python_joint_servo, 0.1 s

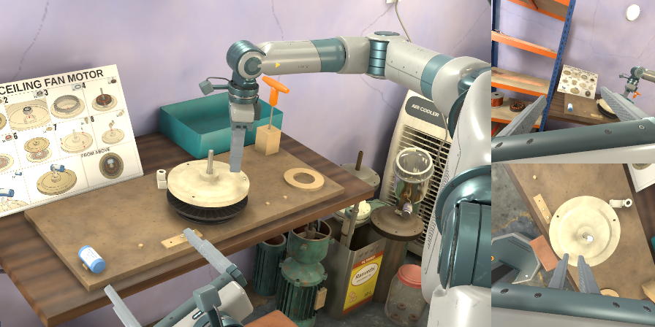R joints 70 61 -75 104 -100 90 19, 570 -403 159, 0 0 -100, 38 -92 0, 22. L joints -6 20 16 144 -114 58 4, 502 201 307, 77 -63 -8, -55 -72 43, 128. Torso joints 760. Base. Camera 190 914 920, 23 -85 -48, -95 -31 10
right.servo_j([1.228, 1.069, -1.308, 1.811, -1.739, 1.567, 0.329])
right.gripper.move(0.022)
left.servo_j([-0.109, 0.351, 0.275, 2.513, -1.985, 1.016, 0.066])
left.gripper.move(0.128)
torso.move(0.760)
base.move(0.000, 0.000, 0.000)

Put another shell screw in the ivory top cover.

right.servo_j([1.245, 0.923, -1.322, 1.773, -1.765, 1.592, 0.406])
left.servo_j([-0.110, 0.351, 0.275, 2.514, -1.985, 1.015, 0.066])
